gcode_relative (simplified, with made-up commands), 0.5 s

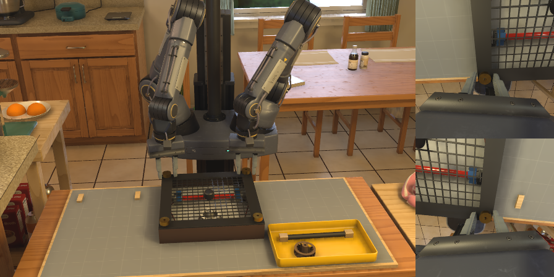R 366 -153 827, 0 0 -100, 26 -97 0, 38. L 350 101 827, -1 0 -100, -7 -100 0, 38. Base. Camera 1688 1 1592, -90 -2 -44, -1 100 -2

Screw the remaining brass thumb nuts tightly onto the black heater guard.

T1 G91 G1 X-0.1 Y-1.3 Z11.7 A0.0 B0.1 C0.3 S38.0
T2 G91 G1 X0.2 Y0.9 Z11.2 A0.0 B0.1 C0.2 S38.0
